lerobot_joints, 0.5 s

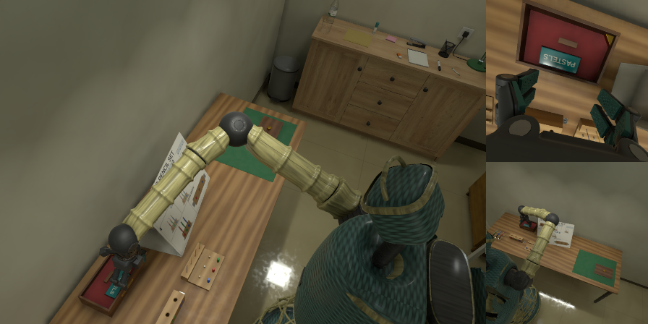R joints 111 7 62 88 111 66 74, 749 157 136, 4 0 -100, -3 -100 0, 99. Torso joints 606. Base. Camera 351 550 1315, 14 -65 -74, -93 -34 13
{"j1.pos": 110.6, "j2.pos": 7.5, "j3.pos": 62.2, "j4.pos": 88.3, "j5.pos": 110.7, "j6.pos": 66.5, "j7.pos": 73.7, "grip.pos": 89, "t1.pos": 606.0, "forward.pos": 0.0, "left.pos": 0.0, "turn_left.pos": 0.0}

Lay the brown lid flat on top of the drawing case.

{"j1.pos": 118.9, "j2.pos": 19.4, "j3.pos": 59.0, "j4.pos": 112.1, "j5.pos": 99.7, "j6.pos": 58.0, "j7.pos": 88.3, "grip.pos": 84, "t1.pos": 607.0, "forward.pos": 0.1, "left.pos": 0.1, "turn_left.pos": 0.0}
